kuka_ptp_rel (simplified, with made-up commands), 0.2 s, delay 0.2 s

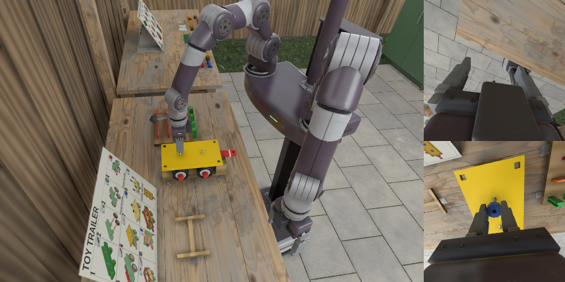R joints -15 30 48 73 0 29 -149, 453 -84 925, 0 0 -100, -27 -96 0, 28. L joints 41 24 27 108 0 20 -40, 319 412 982, 0 0 -100, 1 -100 0, 94. Torso joints 809. Base. Camera 673 668 1693, -31 -65 -69, -91 41 3

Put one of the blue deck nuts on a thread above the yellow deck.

R: PTP_REL {A1 -0.03, A2 1.97, A3 0.04, A4 -1.09, A5 -0.05, A6 -0.58, A7 -1.95}
R: GRIP(17.7)
L: GRIP(94.0)
